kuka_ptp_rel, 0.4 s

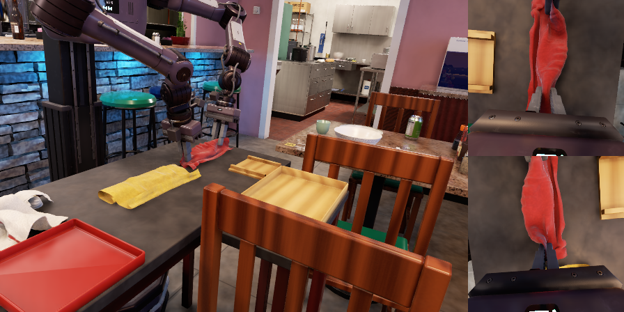R joints 71 21 -108 94 -52 -15 -112, 385 24 27, 0 26 -97, 100 1 0, 3. L joints 73 59 -109 108 -49 -8 -137, 382 197 39, 0 -26 -97, -100 0 0, 17. Torso joints 810. Base. Camera 987 -743 379, -47 82 -33, 85 52 8

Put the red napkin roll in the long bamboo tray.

R: GRIP(5.0)
L: PTP_REL {A1 0.08, A2 -0.09, A3 -0.01, A4 0.13, A5 -0.18, A6 -0.20, A7 -0.09}
L: GRIP(13.7)
